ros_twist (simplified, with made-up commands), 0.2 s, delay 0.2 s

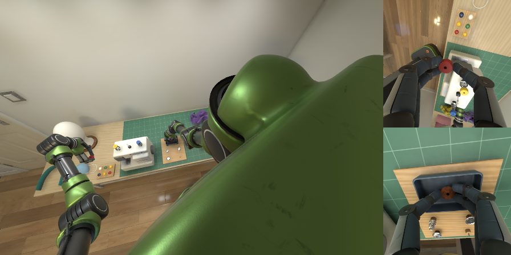R 531 -337 794, 0 0 -100, -64 -77 0, 19, tips 0 -19 144, 12 18 146, -12 18 146. L 703 122 1090, -17 10 -98, 82 -54 -19, 18, tips 0 18 145, 12 -18 146, -12 -17 146. Base. Camera 78 -55 1832, 33 -41 -85, -78 -62 0

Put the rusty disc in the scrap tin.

right_twist: {linear: {x: -0.002, y: -0.004, z: 0.004}, angular: {x: 0.00, y: 0.00, z: 0.00}}
right_gripper: {position: 0.023}
right_thumb: {thumb_x: 0.000, thumb_y: -0.039, thumb_z: 0.002}
right_index: {index_x: 0.000, index_y: 0.030, index_z: 0.005}
right_middle: {middle_x: 0.000, middle_y: 0.036, middle_z: 0.005}
left_twist: {linear: {x: 0.000, y: 0.000, z: 0.000}, angular: {x: 0.00, y: 0.00, z: 0.00}}
left_gripper: {position: 0.002}
left_thumb: {thumb_x: 0.000, thumb_y: 0.000, thumb_z: 0.000}
left_index: {index_x: 0.000, index_y: 0.000, index_z: 0.000}
left_middle: {middle_x: 0.000, middle_y: 0.000, middle_z: 0.000}
cmd_vel: {linear: {x: 0.000, y: 0.000}, angular: {z: 0.00}}
